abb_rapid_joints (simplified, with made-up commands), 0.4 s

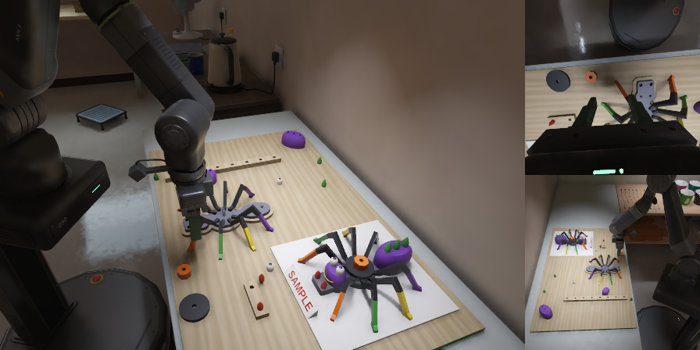R joints -1 40 102 1 38 -30, 478 -57 903, -2 1 -100, -51 86 1, 57. Torso joints 503. Base. Camera 708 -548 1399, -14 81 -57, 98 19 2
MoveAbsJ [-0.9,40.5,102.0,0.6,38.4,-30.1], v10, fine, tool0;
g_MoveTo 57.3;
Set_torso [503.2];
Set_base [0.0,0.0,0.0];

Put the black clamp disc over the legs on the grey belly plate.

MoveAbsJ [6.8,42.9,96.8,0.0,41.1,-55.3], v200, fine, tool0;
g_MoveTo 70.3;
Set_base [-0.2,0.1,0.0];
